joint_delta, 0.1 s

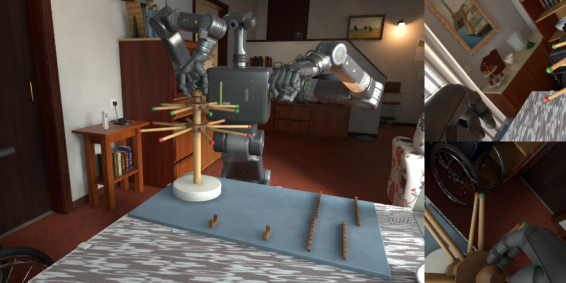R joints 145 11 -121 89 130 -98 144, 423 -64 384, -3 26 -97, 8 -96 -26, 41, tips 15 19 125, 24 74 125, 6 75 125, -10 43 56, -22 42 51. L joints 86 64 -56 104 99 -55 -6, 523 221 383, 30 -30 -91, -64 64 -42, 7, tips 17 -31 106, 18 -63 108, 6 -43 74, -10 -40 66, -21 -39 60. Torso joints 271. Base. Camera 1423 279 476, -93 -27 -24, -28 96 1

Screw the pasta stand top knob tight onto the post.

R489559555570387557256501t500500500i500501500m500500500r500498506l501498505 L500500500500500500500499t500500500i500501500m500500500l500500499 B500500500
